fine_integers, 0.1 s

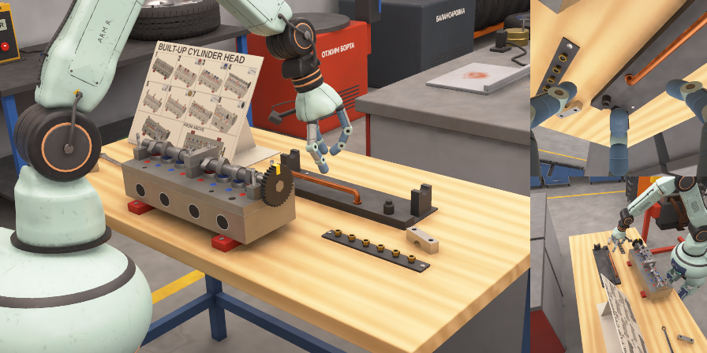R 426 -288 143, 15 -30 -94, 98 -5 17, 69, tips 0 -58 147, 55 32 146, 6 -3 134. Base. Camera -793 -885 655, 78 50 -38, 51 -86 -6
42608,-28772,14284,20672,19107,-1383,6904,0,-5764,14661,5461,3220,14646,578,-303,13381,0,0,0

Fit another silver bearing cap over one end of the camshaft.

42505,-34575,12687,19109,20499,-1100,6913,0,-5805,14681,5425,3204,14642,597,-318,13361,3,2,0
